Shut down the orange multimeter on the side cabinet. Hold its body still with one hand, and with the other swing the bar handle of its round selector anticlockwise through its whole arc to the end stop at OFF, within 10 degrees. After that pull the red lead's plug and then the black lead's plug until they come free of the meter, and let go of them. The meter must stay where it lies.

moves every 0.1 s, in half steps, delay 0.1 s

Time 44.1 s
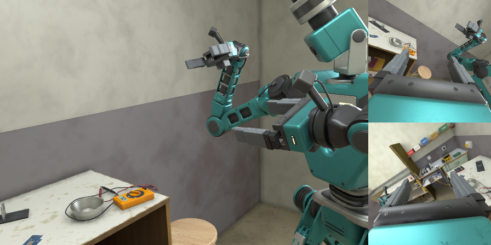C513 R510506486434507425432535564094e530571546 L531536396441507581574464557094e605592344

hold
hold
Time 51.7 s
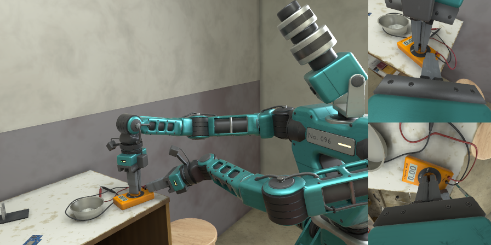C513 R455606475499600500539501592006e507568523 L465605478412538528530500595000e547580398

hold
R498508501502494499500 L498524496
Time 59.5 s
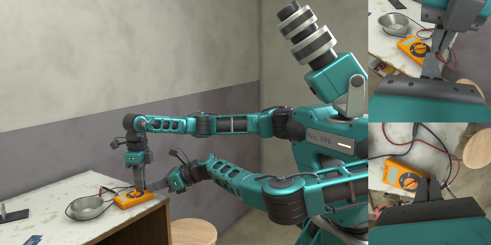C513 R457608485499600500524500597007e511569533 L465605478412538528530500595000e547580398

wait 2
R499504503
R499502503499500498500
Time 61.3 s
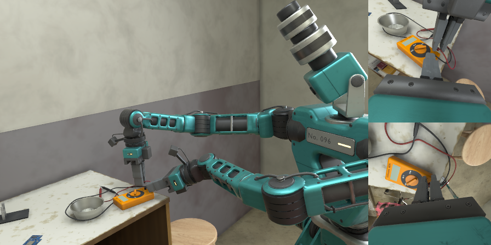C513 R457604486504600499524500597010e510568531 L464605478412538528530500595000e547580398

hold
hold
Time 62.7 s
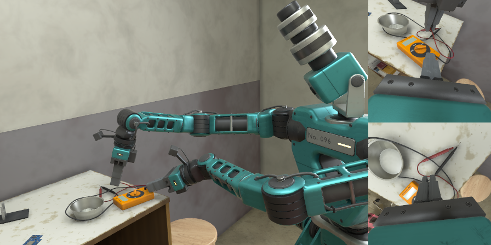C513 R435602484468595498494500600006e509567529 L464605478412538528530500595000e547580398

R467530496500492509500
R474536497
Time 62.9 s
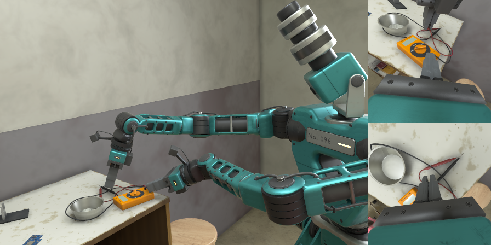C513 R431605483463593496489500599006e509568528 L464605478412538528530500595000e547580398

R478536499
R484528499
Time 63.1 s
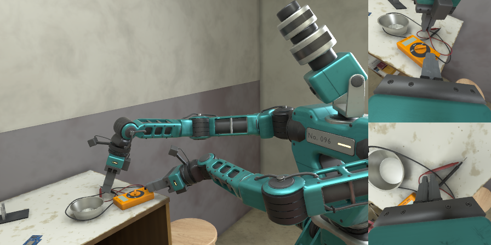C513 R428608483462592496489500599006e509570527 L464605478412538528530500595000e547580398

R491518500500500500510
R494508501
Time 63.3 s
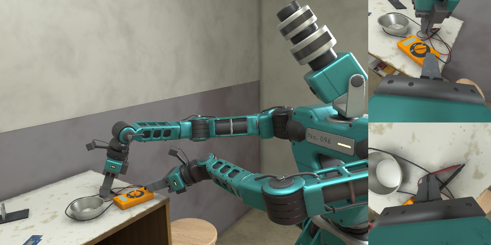C513 R427611483462592496489500599006e508571526 L464605478412538528530500595000e547580398

hold
hold
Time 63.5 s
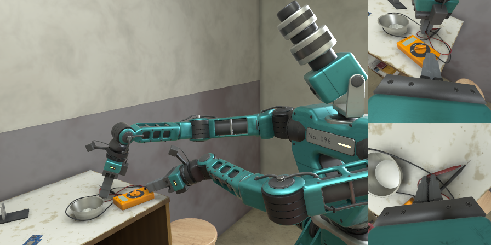C513 R426611483462592496489500599012e508571525 L464605478412538528530500595000e547580398

hold
R498496501
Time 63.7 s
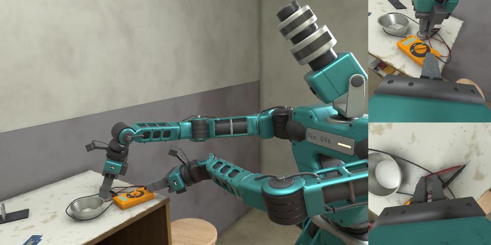C513 R426611483462592496489500599016e508571525 L464605478412538528530500595000e547580398

R500486500
R502472499501502497500
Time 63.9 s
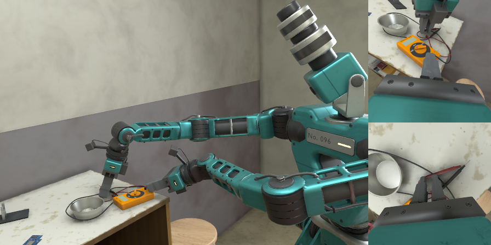C513 R426610483462592496489500599016e508571525 L464605478412538528530500595000e547580398

R506462499
R520466500499506494500
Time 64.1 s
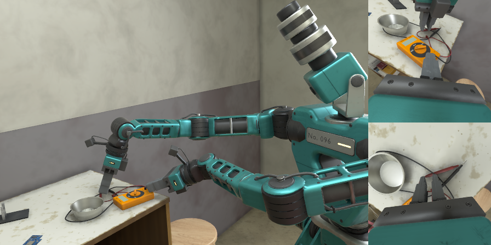C513 R427606483463593496489500599016e508569525 L464605478412538528530500595000e547580398

R535476504499510487500
R552490502499514483500
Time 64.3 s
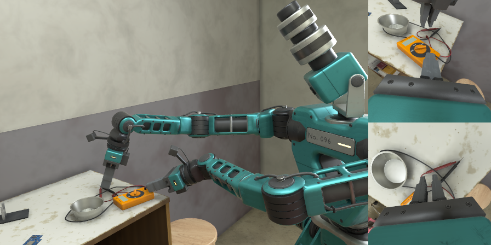C513 R430603483465594497492500600016e508567525 L464605478412538528530500595000e547580398

R564500501500518480500
R571504500501520478500
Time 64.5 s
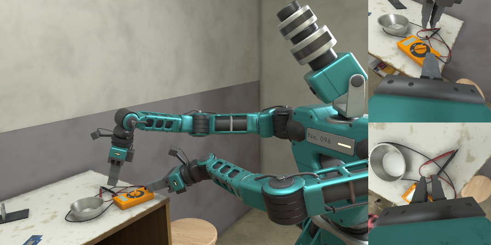C513 R437601483471596498498501600016e509567527 L464605478412538528530500595000e547580398

R568504499500520476500
R564504501499518478500
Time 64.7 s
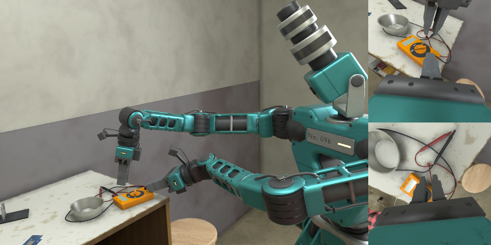C513 R445601483479598500506501600016e509567529 L464605478412538528530500595000e547580398

R560504501498516481500
R544504499499512485500
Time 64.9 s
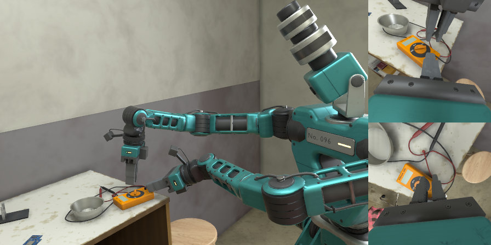C513 R452601483487599501513501599016e510567531 L464605478412538528530500595000e547580398

R524504500500508491500
R509502500500502496500
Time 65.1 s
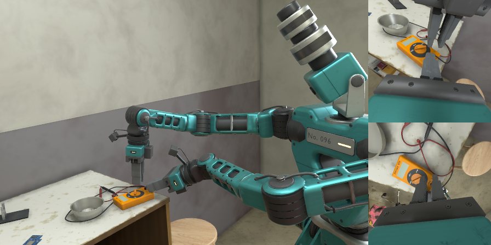C513 R456602483490600501516500599016e511568532 L464605478412538528530500595000e547580398

hold
R497502499499500498500
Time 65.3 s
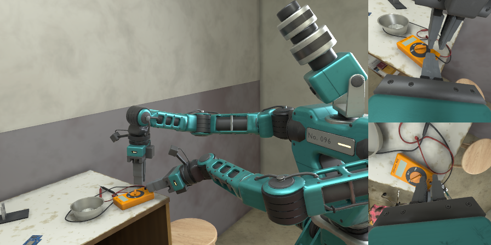C513 R457602483492600502517500598016e511568533 L464605478412538528530500595000e547580398

hold
hold
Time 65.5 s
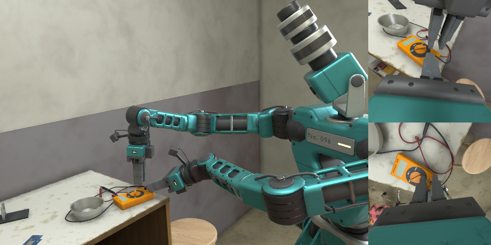C513 R457602483493600501518500598016e511568532 L464605478412538528530500595000e547580398

R498508501499500498500
R501516502500500496500
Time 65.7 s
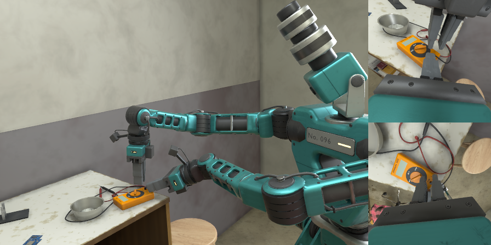C513 R457602483493600501518500598016e511568532 L464605478412538528530500595000e547580398

R501522502499500494500
R500524500499500494500
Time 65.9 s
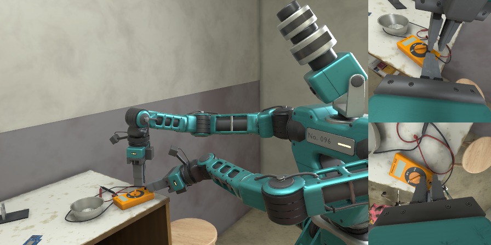C513 R457604483495600501517500598016e511568532 L464605478412538528530500595000e547580398

R500522500499500494500
R504516498
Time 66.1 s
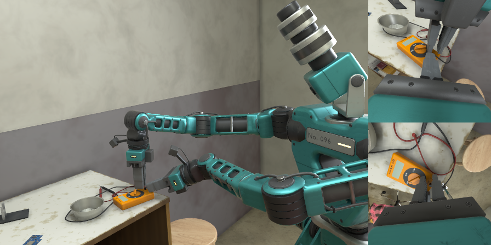C513 R457606483497600501518500598016e511569532 L464605478412538528530500595000e547580398

R506510499498500496500
R508508498
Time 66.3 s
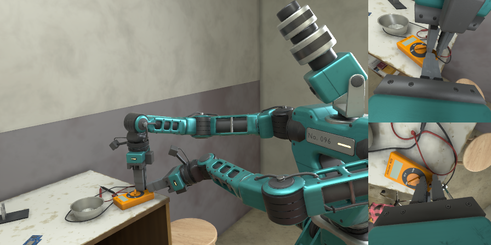C513 R458607483498600500517500598016e511570532 L464605478412538528530500595000e547580398

R504506500
R502504499
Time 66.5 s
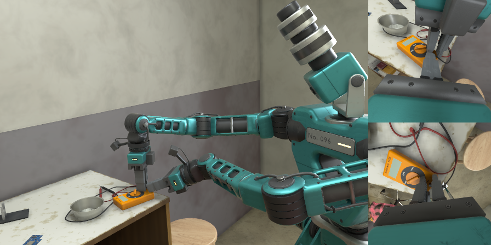C513 R459608483499600500518500598016e511570532 L464605478412538528530500595000e547580398

hold
hold
R500504500501500497484
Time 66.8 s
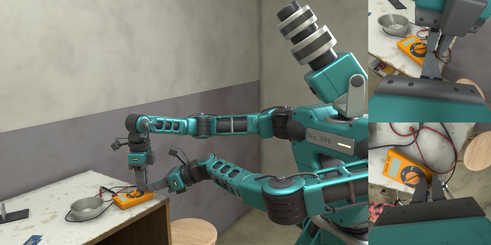C513 R459608483499600500518500598016e511570533 L464605478412538528530500595000e547580398

hold
hold
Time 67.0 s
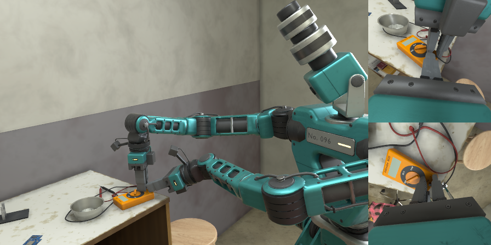C513 R459608483500600500518500598012e511570532 L464605478412538528530500595000e547580398

hold
hold
